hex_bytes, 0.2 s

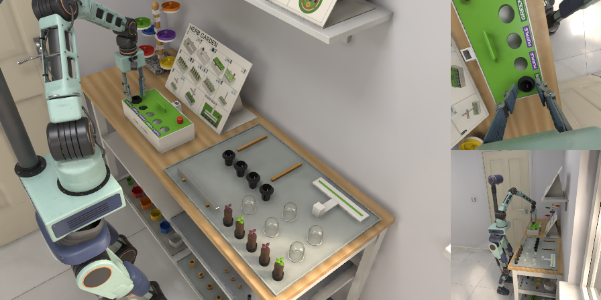R -355 947 1387, 0 100 0, -81 0 -59, 46. Base. Camera 1058, 0 67 74, 100 0 0

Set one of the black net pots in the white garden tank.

9627A271C800800800AAB800800800
